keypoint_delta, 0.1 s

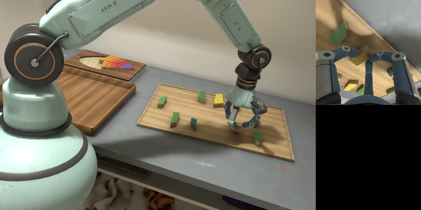R 309 544 817, 0 100 0, -100 0 8, 20, tips 0 -31 133, 9 5 131, -9 7 132. Base. Camera 600, 5 51 86, 100 -10 0

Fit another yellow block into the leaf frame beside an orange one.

R472476525483500498515500503t500503499i499500500m502498498
